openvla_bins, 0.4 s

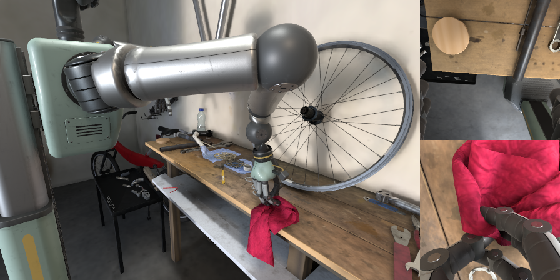R 200 193 701, 24 93 27, -86 33 -39, 0, tips 0 -3 142, 23 -4 143, 0 14 149, -23 -16 138. L -267 -168 1278, -1 96 28, 59 23 -77, 126, tips 0 76 145, 23 -74 147, 0 -74 147, -23 -74 147. Camera 404, 1 -96 -27

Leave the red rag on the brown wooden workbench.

134 125 135 128 128 128 0 128 128 128 128 128 128 128 128 128 128 128 128 126 128 129 128 128 128 255 128 128 128 128 128 128 128 128 128 128 128 128
